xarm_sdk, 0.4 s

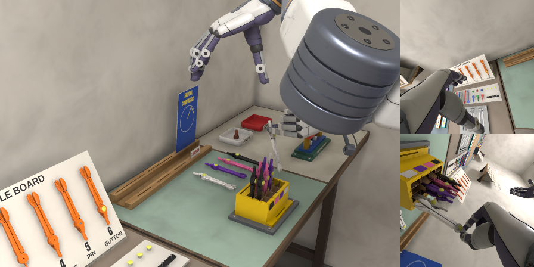R 434 -317 207, 93 -29 -23, 31 95 4, 0, tips 15 38 124, 16 57 126, 7 45 64, -10 42 57, -22 42 52. L 523 20 433, 0 0 -100, -100 0 0, 96, tips 15 12 123, 21 -106 124, 4 -106 125, -13 -107 122, -28 -104 102. Base. Camera 444 787 643, 15 -91 -39, -98 -18 4
right.set_servo_cartesian([434.5, -317.3, 206.9, 169.0, 76.7, 151.3])
right.set_gripper_position(0)
right.move_thumb(15.4, 38.0, 124.3)
right.move_index(16.4, 57.2, 126.0)
right.move_middle(6.6, 44.8, 63.5)
right.move_ring(-10.0, 42.2, 56.9)
right.move_little(-21.7, 41.7, 51.7)
left.set_servo_cartesian([522.6, 19.8, 432.5, 179.9, -0.1, -89.9])
left.set_gripper_position(850)
left.move_thumb(15.0, 12.0, 123.1)
left.move_index(21.1, -105.6, 124.2)
left.move_middle(4.0, -106.2, 125.3)
left.move_ring(-12.6, -106.9, 121.5)
left.move_little(-28.2, -104.3, 102.2)
base.move(0.0, 0.0, 0.0)

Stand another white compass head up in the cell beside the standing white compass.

right.set_servo_cartesian([406.7, -280.7, 205.6, 11.8, 84.3, -7.9])
right.move_thumb(16.2, 46.1, 121.7)
right.move_index(17.7, 48.8, 122.9)
right.move_middle(6.6, 44.8, 63.4)
right.move_ring(-10.5, 41.6, 57.4)
right.move_little(-21.1, 40.8, 52.3)
left.set_servo_cartesian([523.0, 19.7, 432.3, 179.9, -0.1, -89.9])
base.move(0.0, 0.2, 0.0)
